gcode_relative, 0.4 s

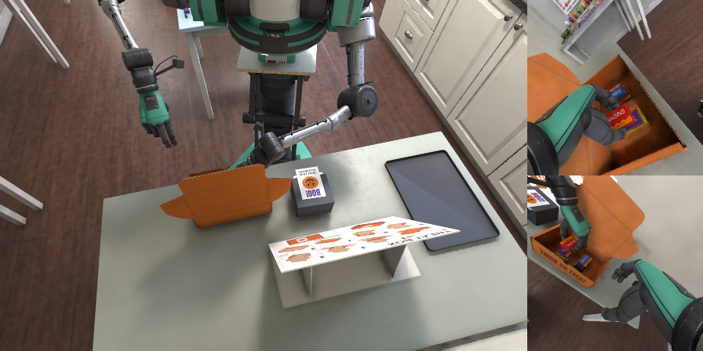R 399 -289 224, 2 1 -100, 92 39 2, 62, tips 15 8 125, 23 85 126, 6 86 125, -10 40 66, -22 39 60. L 474 -70 76, 0 1 -100, -33 94 1, 35, tips 15 -18 124, 24 -68 125, 6 -68 125, -10 -42 56, -22 -41 51. Base. Camera 935 91 927, -51 -9 -86, -12 99 -4

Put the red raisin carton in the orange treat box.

T1 G91 G1 X0.0 Y0.0 Z0.0 A0.0 B0.0 C0.0 S62.0
T2 G91 G1 X-0.6 Y0.5 Z-20.2 A0.0 B0.0 C0.0 S21.8
T2 M100 (thumb) -1.0 12.7 2.1
T2 M100 (index) 0.7 -6.2 1.6
T2 M100 (middle) 0.4 -5.5 1.7
T2 M100 (little) -0.4 -1.0 -0.1
